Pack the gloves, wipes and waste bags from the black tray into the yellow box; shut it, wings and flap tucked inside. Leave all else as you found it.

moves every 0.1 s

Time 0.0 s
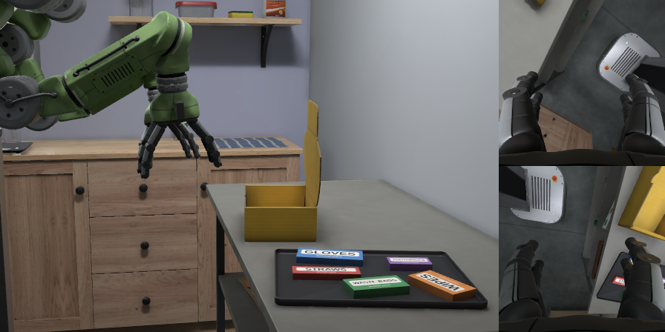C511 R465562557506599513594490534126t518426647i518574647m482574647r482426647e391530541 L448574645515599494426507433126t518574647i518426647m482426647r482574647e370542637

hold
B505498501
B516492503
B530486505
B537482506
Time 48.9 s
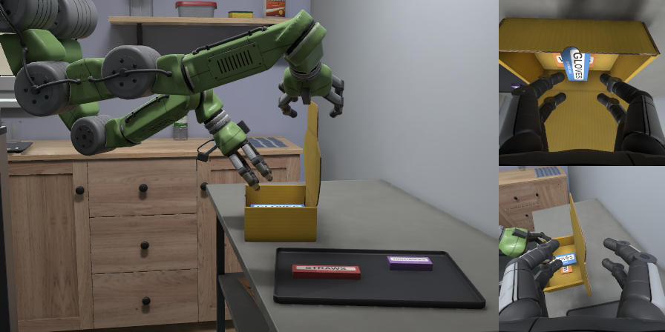C511 R533533576518552583598497481065t518459646i518541646m482541647r482459646e447515538 L507579609561579500499500600052t518534647i518466647m482466647r482534647e403558639

R514503508502491496500 L502503487500500500500
R506502505501495498500 L500500494
hold
R498499501
hold
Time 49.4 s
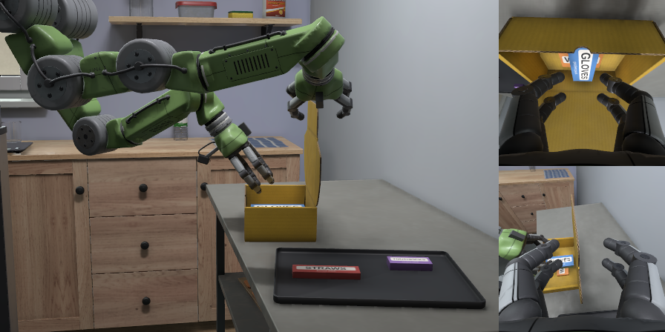C511 R537534578512550586599494490065t518459646i518541646m482541647r482459646e454512538 L507579605561579501499500600052t518534647i518466647m482466647r482534647e404557638

hold
hold
R500500501
hold
hold
hold
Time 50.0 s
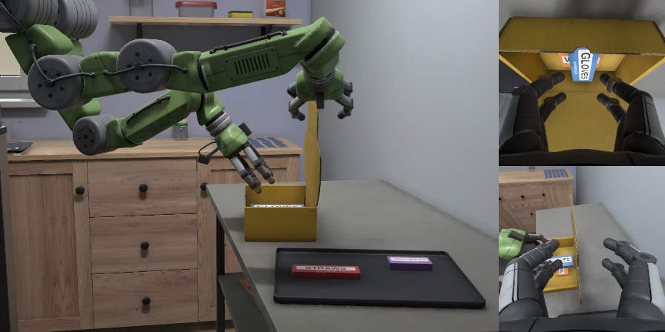C511 R538534578512550586599494489065t518459646i518541646m482541647r482459646e454512538 L508579605561579501499500600052t518534647i518466647m482466647r482534647e404557638

R497502506t500505500i500495500m500495500r500505500 L500503502
R496505512 L501507502
R497507516t500505500i500495500m500495500r500505500 L501512502
R498508518t500505500i500495500m500495500r500505500 L501514501500499499500
R498509517t500505500i500495500m500495500r500505500 L499515501
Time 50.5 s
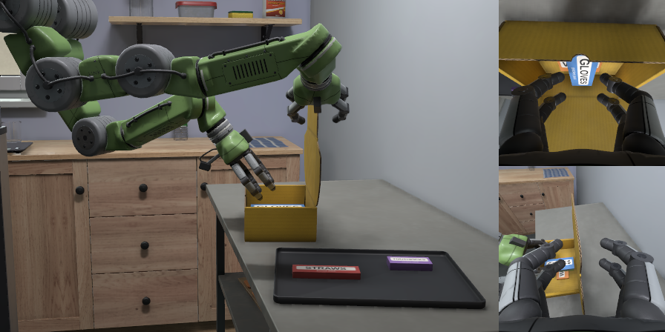C511 R537537584512550586599494489054t518465646i518535647m482536647r482465647e453515540 L508584606562579501499500600052t518534647i518466647m482466647r482534647e404558638

R499508516t500505500i500495500m500495500r500505500 L498513500
R499507514t500505500i500495500m500495500r500505500 L496509501
R499505511t500505500i500495500m500495500r500505500 L495505500
R498502506t500505500i500495500m500495500r500505500 L495502500
Rt500505500i500495500m500494500r500505500 L496501501
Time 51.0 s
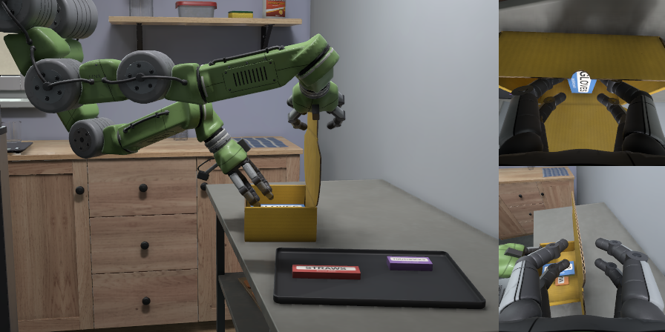C511 R537541590512550586599494489038t518473646i518528647m482528647r482472647e452518543 L507589606562579501498500600052t518534647i518466647m482466647r482534647e402559639

Rt500505500i500495500m500494500r500505500 L497500501
Rt500505500i500495500m500494500r500505500
Rt500505500i500495500m500494500r500505500
Rt500505500i500495500m500494500r500505500
Rt500505500i500495500m500494500r500505500
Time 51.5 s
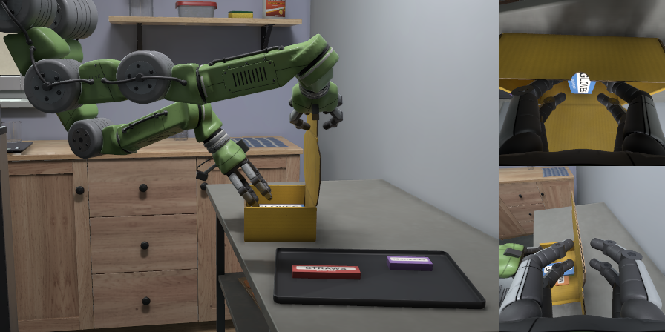C511 R537541590512550586599494489024t518480646i518521647m482520647r482479647e452518543 L507589606562579501498500600052t518534647i518466647m482466647r482534647e401560639

Rt500505500i500495500m500494500r500505500
Rt500505500i500495500m500494500r500505500
R498499501500500499500t500505500i500495500m500494500r500505500
R495499501500500494500t500505500i500495500m500494500r500505500
R491500501500499488500t500505500i500495500m500494500r500505500
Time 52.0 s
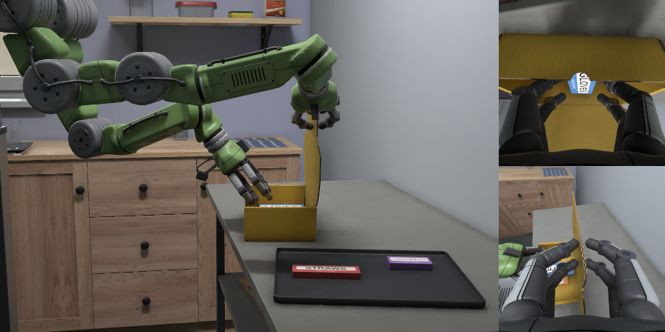C511 R536541590514549586599490489008t518489646i518513647m482511647r482487647e450519543 L507589606562579501498500600052t518534647i518466647m482466647r482534647e401560639

R488501500500498483500t500505500i500495500m500494500r500505500
R486501500500498481500t500505500i500495500m500495499r500505500
R486501501500498481500t500501500i500498499m500498499r500501499
R486502501500498481500t500507496i500486493m500487493r500513494
R487503501500498480500t500515491i500474485m500476486r500525486
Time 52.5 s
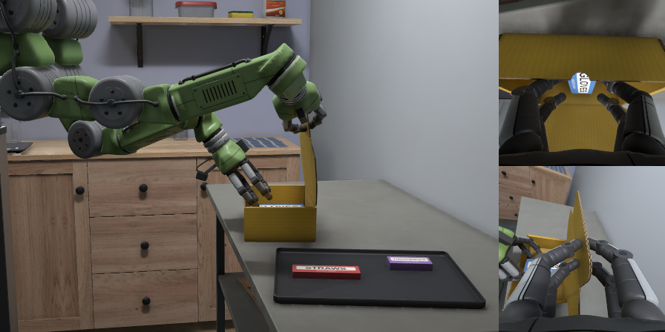C511 R530542590527543586591459492000t518495646i518511647m482505646r482489647e438531544 L506589606562579501498500600052t518534647i518466647m482466647r482534647e401560639

R487504501499498480500t500519488i500468480m500470480r500532480
R488505500499498481500m500472482r500532481 Lt500499499
R488506500499499481500t500517490
R489507500499499480500i500468481r500531482
R491508500499498480500 Lt500501500
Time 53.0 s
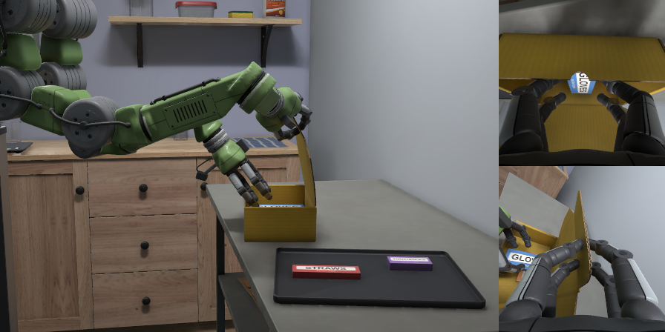C511 R524543590539532587571429495000t519497644i518510646m482503645r482490646e425541545 L506589606562579501498500600051t518533646i518466647m482466647r482534647e401560639

R493508500498498480500t500516491
R495509500498498480500 Lt500501501
R496510500498499480500
R496510500498499481500
R496511500498499481500
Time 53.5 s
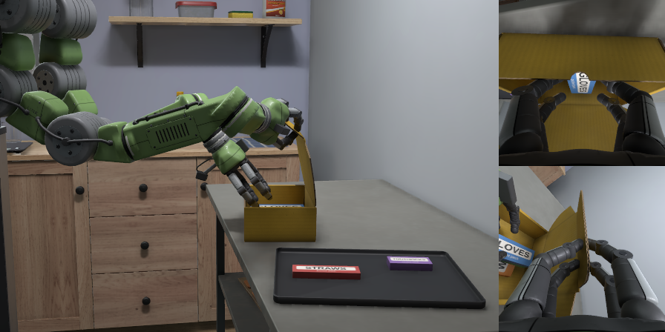C511 R521546590546518587541409498000t519497645i518510646m482504645r482490646e417548545 L506589606562579501498500600052t518534647i518466647m482466647r482534647e401560639

R497512500498499481500
R498512500498500481500
R499512500498500481500
R499513500499500481500
R500513500500500481500
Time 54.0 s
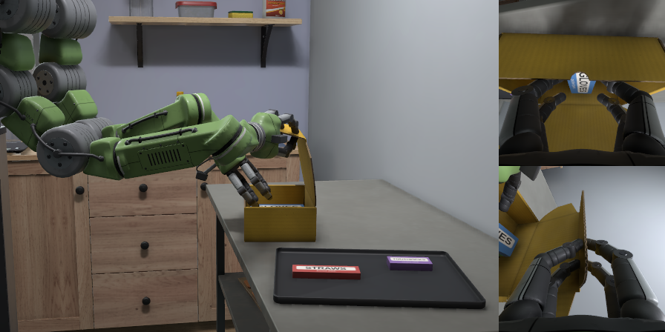C511 R520550590549503587506400500000t519497645i518509646m482504646r482492646e414553546 L506589606562579501498500600052t518534647i518466647m482466647r482534647e401560639

R501513500500500481500
R501512500499500481500
R501512500499501481500
R502512500500501482500i500469482m500470481
R503512500500500482500
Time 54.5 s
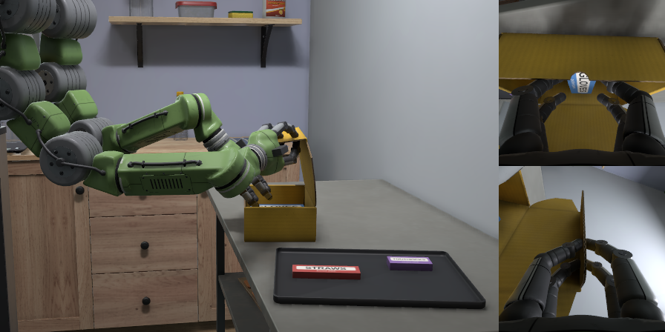C511 R521554590547485587470405500000t519496645i518509646m482505646r482492646e415557545 L506589606562579501498500600052t518534647i518466647m482466647r482534647e401560639

R503511500500500482500
R503511500500500484500
R502510500500500486500
R501507500500500492500
hold
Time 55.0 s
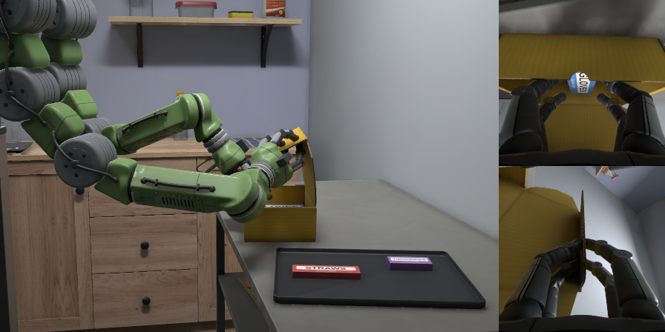C511 R522556590540472587444417499000t519496645i518509646m482505646r482493646e422558545 L506589606562579501498500600052t518534647i518466647m482466647r482534647e401560639

hold
hold
R500504500
R500503500500500504500t500509496i500484493m500483492r500515493
R499502500500500508500t500499500i500499500m500499500r500501500
R498500500500500512500i500501500m500501500r500499500
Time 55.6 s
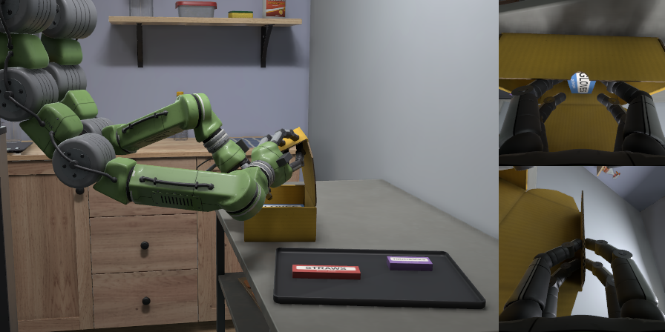C511 R522556590542475587450414500000t519494646i518510647m482508647r482492646e421558545 L506589606562579501498500600052t518534647i518466647m482466647r482534647e401560639

R498496501500500516500t500499499i500501499m500500499r500498499
R499493501500500519500t500498500i500501499m500500499r500497500
R499490501500500520500t500497500i500501499m500500499r500497500
R499489499500500519500t500491500i500507499m500509499r500491500 L499495500
R498488495500500515500t500485501i500514500m500516499r500486501 L500487500
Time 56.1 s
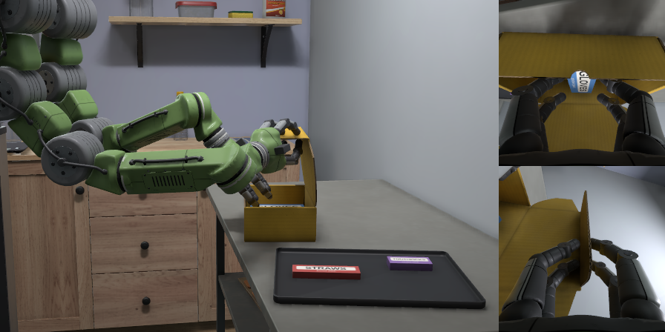C511 R522553590548489587477403500010t519490645i518516647m482511646r482488646e415557545 L506588606562579501498500600052t518534647i518466647m482466647r482534647e401559639

R494488486t500481501i500520499m500519500r500482501 L500479503500502500500
R488490476500500499500t500482501i500523498m500518500r500482500 L499474507500504500500
R486493472499499493500i500519498r500489500 L498475515500508500500
R489493473496497489500t500494500i500504500m500506500r500494500 L497479525500513499500
R496495479493494488500i500494501 L496483533500516499500
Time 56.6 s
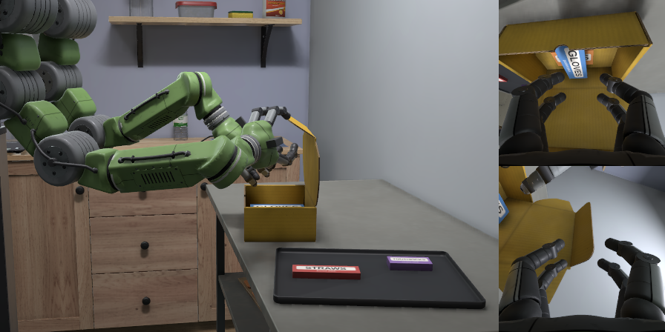C511 R517548576545490589473404503058t519467647i518541645m482534646r482467647e414556543 L506576613562578492513500599052t518534647i518466647m482466647r482534647e401558641

R502495485490492488500 L495485536501518499500
R506496489487492488500 L495486537501519499500
R506497490486492489500 L496486536501519498500
R506496489487492489500 L495487536501519498500
R506496489487491489500i500499500 L495486536501519499500
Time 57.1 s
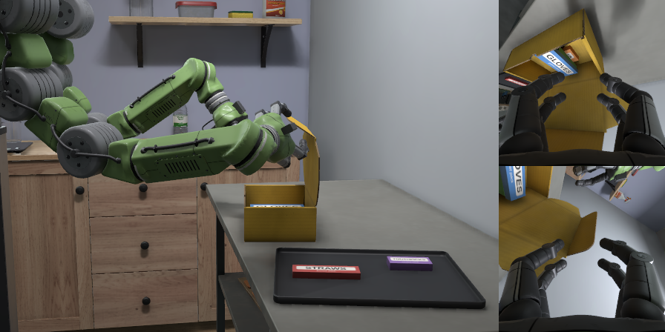C511 R520547570531503595452414518052t519466647i518535646m482534646r482466647e426551537 L503569632558577472547498588052t518534647i518466647m482466647r482534647e399557647

R506496490487491489500 L499485533500519499500
R506496490486492489500 L506483529500519499500
R506496490486492489500 L513481524501519499500
R506496490487492489500 L520479520501518499500
R506496490487492488500 L525478517501518499500
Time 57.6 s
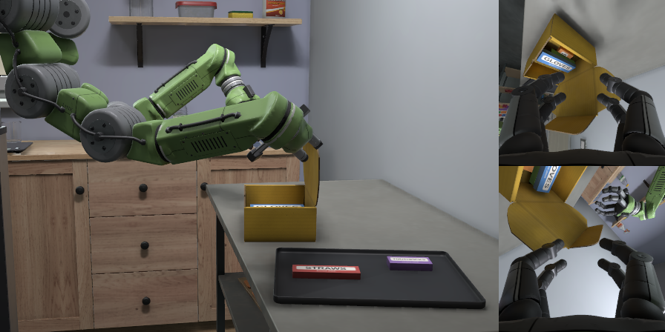C511 R523546565518521596432432528052t519466647i518534646m482534646r482466647e439543531 L510559645546576454574496567052t518534647i518466647m482466647r482534647e414550655

R505496490487492488500 L526477516501519499500
R505496490486492489500 L526476516501519499500
R505496490486492489500 L526477516500518499500
R505495491487491489500 L526479514500518499500
R505496492487491489500 L525483512501518498500
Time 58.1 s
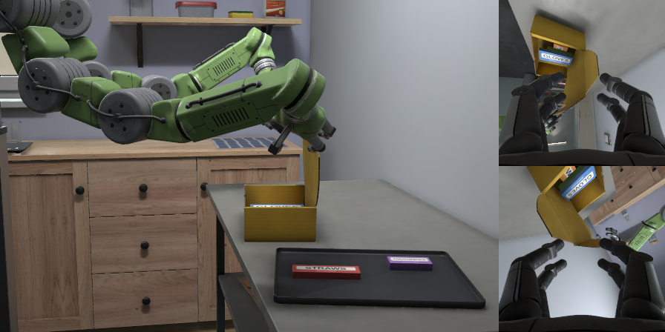C511 R527545559510540591415456529052t519466647i518534646m482534646r482466647e448534528 L524548653528576441593494537052t518534647i518466647m482466647r482534647e437533665

R506498494486492489500 L525491506501517498500
R506500497486492489500 L525503499501516498500
R507502500487492488500 L521509494501514499500
R508504503487492488500 L516510493501511499500
R508504505487492489500 L509507494501507499500
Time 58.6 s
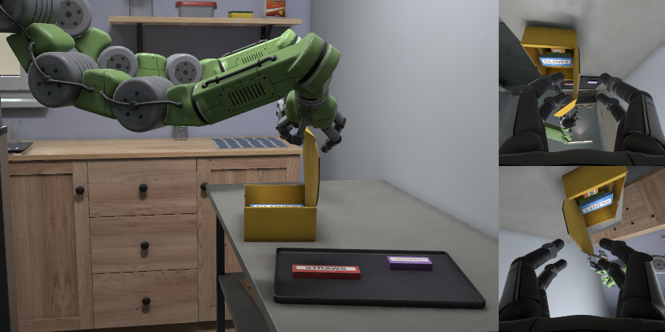C511 R531547559508559580404482523052t519466647i518534646m482534646r482466647e454529529 L535550652513576436599493511052t518534647i518466647m482466647r482534647e453519669

R508503505487492489500 L503503498
R507504505487492489500
R507505505487492488500 L498499500500499499500
R506504505488493490500
R505503504491495492500
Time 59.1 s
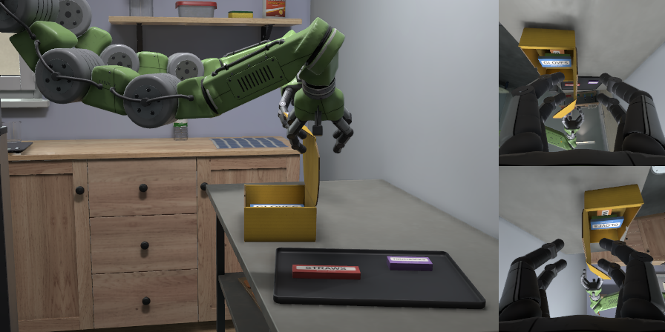C511 R536550561510574566401505510052t519466647i518534646m482534646r482466647e457528534 L535550652513576437599492510052t518534647i518466647m482466647r482534647e455518669

R503502502494497495500
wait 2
R498499500500500500500
hold
L498499500
hold
R498499500 L497499500
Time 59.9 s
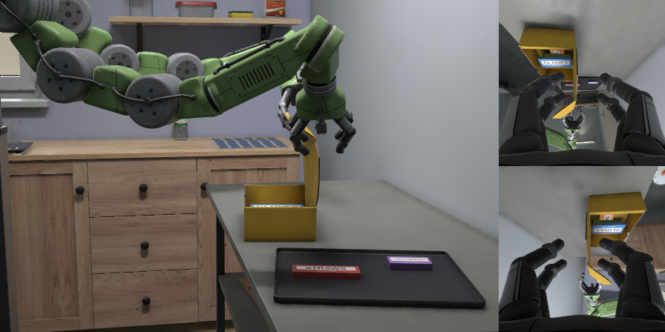C511 R537550561511576564401508508052t519466647i518534646m482534646r482466647e458528535 L535551652513576437599492510052t518534647i518466647m482466647r482534647e455518669

R497499500
hold
hold
hold
R498504504500499499500t500505500i500495500m500495500r500505500 L498503494t500495500i500505500m500505500r500495500
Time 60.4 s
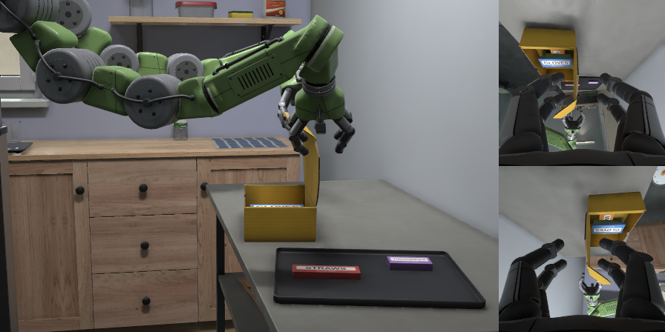C511 R536551561512576564401508508051t519466647i518534646m482534646r482466647e457528535 L535551652513576437599492510052t518534647i518466647m482466647r482534647e454519669

R498510508500499498500 L497508489500500499500
R498514511500499498500t500505500r500505500 L497513486500500498500t500495500i500505500m500505500r500495500
R498515512t500505500i500496500m500496500r500505500 L498515485t500494500i500505500m500505500r500495500
R498515513t500505500i500496500m500495500r500505500 L498515485t500494500i500505500m500505500r500495500
R498515513t500505500i500496500r500505500 L498515486t500494500i500505500m500505500r500495500
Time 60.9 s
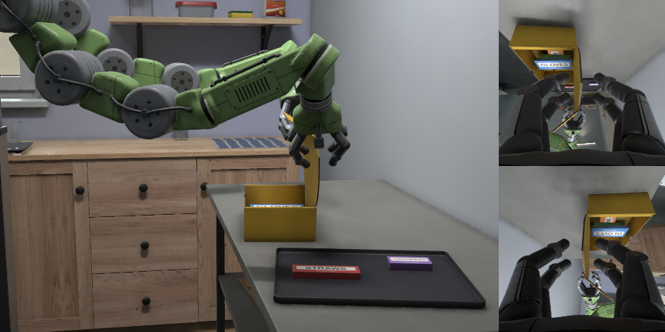C511 R536559567512576564401510507036t519475647i518527646m482527646r482474647e455533538 L535558644514576437599490510034t518524647i518474647m482474647r482526647e452525665

R498511511t500505500i500496500m500496500r500505500 L499512489t500494500i500505500m500505500r500495500
R498508508t500505500i500496500m500496500r500505500 L499509492t500494500i500505500m500505500r500495500
R498504504t500505500i500496500m500496500r500505500 L498504495t500494500i500505500m500505500r500495500
Rt500505500i500496500m500496500r500505500 Lt500494500i500505500m500505500r500495500
Rt500505500i500496500m500496500r500505500 Lt500494500i500505500m500505500r500495500
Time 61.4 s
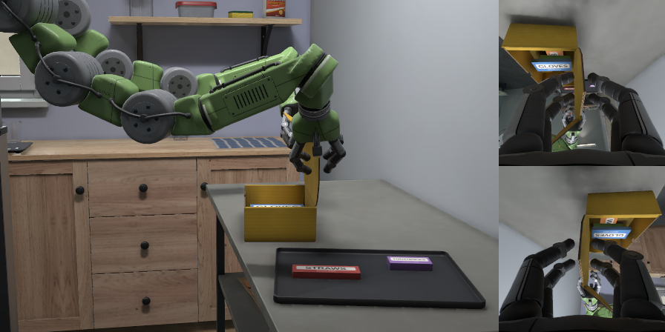C511 R536562570512576564401510507022t519483647i518521646m482521646r482482647e454536540 L535562641514576437599490510018t518515647i518481647m482481647r482519647e451528663

Rt500505500i500496500m500496500r500505500 Lt500494500i500505500m500505500r500495500
R499499500t500505500i500496500m500496500r500505500 Lt500494500i500505500m500505500r500495500
Rt500505500i500496500m500496500r500505500 L499499500500499500500t500494500i500505500m500505500r500495500
R497499500500506500500t500505500i500496500m500496500r500505500e502498500 L496499500499494500500t500494500i500505500m500505500r500495500e495512499
R494499500500512501500t500505500i500496500m500496500r500505500e487513503 L494499499499488501500i500505500m500505500r500495500e495511500
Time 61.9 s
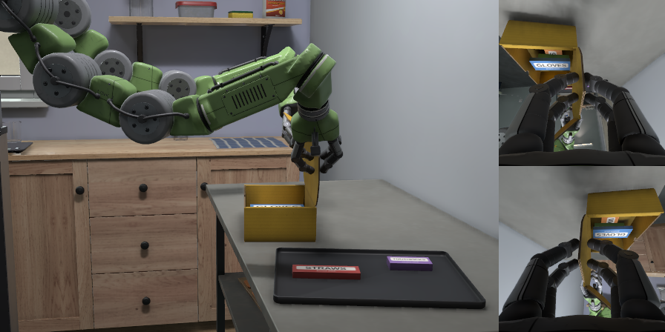C511 R536562570515576563401510512008t519491647i518516646m482515646r482489647e453536540 L535562641518576437598490516002t518506647i518488647m482488647r482512647e450530663

R490499501500516501500t500505500i500496500m500496500r500505500e491511502 L491499499500484501500t500499500i500506500m500506500r500494500e482522495
R490499502501518501500t499500500i500496500m500496500r500505500e479520505 L490499498500481501500i500506499m500501499r500494499e489515496
R490499503501520500500t500499500i500496500m500499500r500505500e488512503 L490500497499480501500t500496498i500502499m500503498r500499499e478523492
R491500503501520500500i500496501m500501500e477519507 L490500496499480501500t500488495i500508496m500511495r500492496e478522492
R491500503501520500500i500496500m500501500e477518508 L491500496499481501500t500483492i500515492m500521491r500485492e478520491
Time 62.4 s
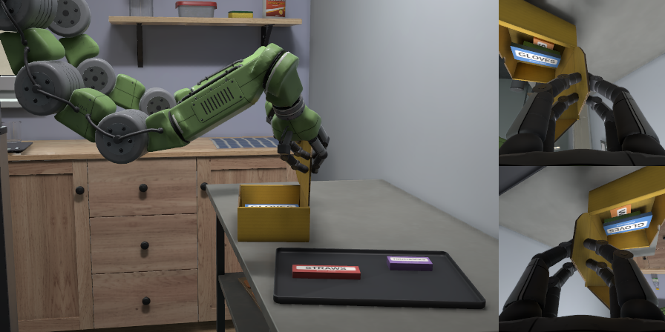C511 R532562571535576555411508545004t519490648i518510647m482514647r482495647e441546543 L531562640537576446587493549000t518507648i518492646m482489647r482505645e438541659

R491500504502520500500i500495500e478517508 L492500496498481501500t500480489i500521489m500526487r500481489e479517491
R491500505502519500500t500503498i500498499m500498499r500502499e479515508 L492500495498481500500m500525488r500482490e489508495
R491501505502519500500t500510496i500491496m500489496r500510495e489507505 L491500494498481499500t500482490e478516490
R491501506503519500500t500516492i500484491m500481491r500518490e479513509 L491501493497480498500m500523488e486510493
R491501507503520499500t500519491i500480489m500476489r500521488 L491501493497480498500
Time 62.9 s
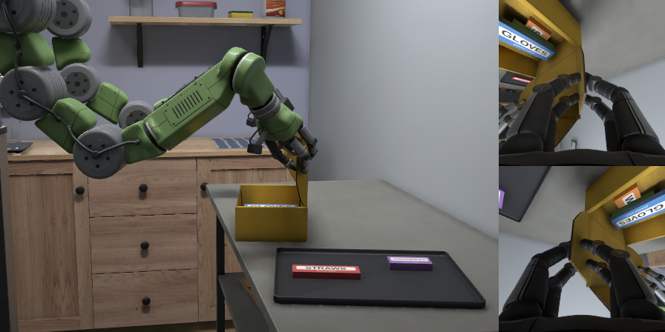C511 R528562572553574542433506574000t519491647i518505645m482513646r482498646e429554547 L527562639554574460565495576000t519506647i518493646m482491647r482505645e426549654

R491501507503520498500 L492501493497481498500
R492501508503519497500i500482490m500478490 L492502492496481497500
R493501508503519497500 L493502492496481497500
R493502508503519497500 L493501492497481497500
R493502508503519496500 L494502491498482496500
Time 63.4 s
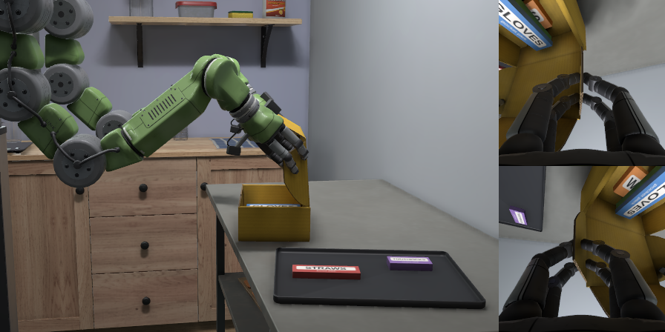C511 R525563575567570526460505591000t519491646i518505645m482512646r482498646e418559551 L524562636567570476537496593000t519505647i518492646m482491646r482505645e414555648

R494502509503519496500 L494502491498482496500
R494502510503519495500 L494502491497482495500
R494503510503518495500 L494503490497482495500m500521489
R493504511504517493500 L493504489497483493500
R492505512504516491500 L492505488496485490500
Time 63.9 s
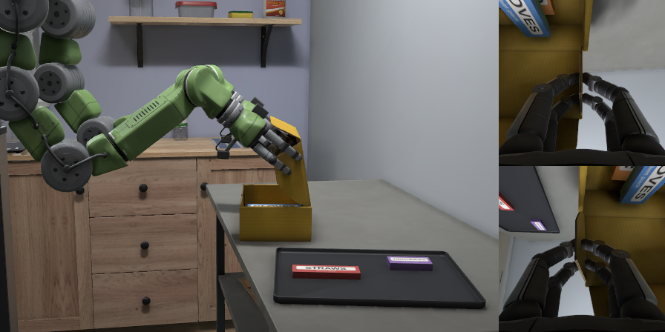C511 R522564578579561502497501600000t519492646i518505645m482510646r482497646e409562554 L521564633579561500501500600000t519505646i518492646m482493646r482507645e405559644

R489509510503511487500 L489509489497489487500m500519490r500479489
R486512508502505483500i500480489m500482491r500523487 L486512492498495484500
R485515505501501481500 L485515495500499481500t500483492i500522488m500517491r500478488
R486517503500499480500t499515493m500484492r500524486 L486517496501501480500
R487519501499498480500 L487518498502502480500
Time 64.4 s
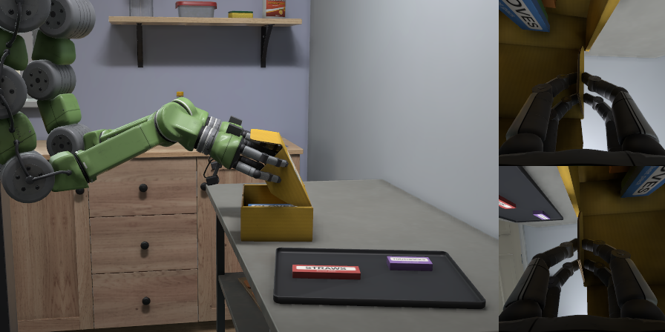C511 R516568579593537496505497600000t519493646i518506645m482509645r482495647e391566549 L515568631593537506492503600000t519504647i518491647m482494646r482508646e385565647

R487520500498497481500 L487519499502503481500
R488520499497495485500 L488519500503505485500
R490520499496495489500 L490518501504505489500
R493515499497497494500 L494513500503503494500
hold
